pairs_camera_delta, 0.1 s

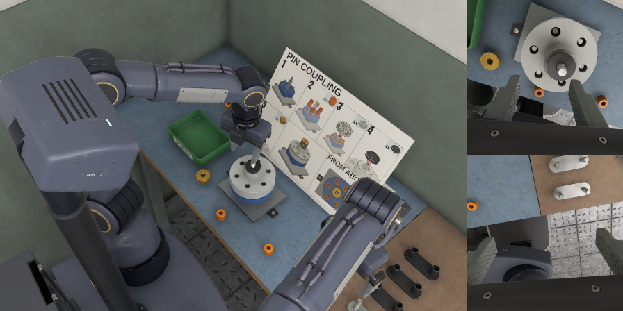R 209 209 911, 0 60 80, 57 66 -49, 110. L 29 -11 1189, 0 59 81, 83 45 -33, 53. Base. Camera 1133, 0 -59 -80

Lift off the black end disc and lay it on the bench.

L: position x=+19 y=+11 z=+5 rotation rx=+0.0 ry=+2.6 rz=+3.7 | base forward=+0 left=+0 turn_left=+0.0
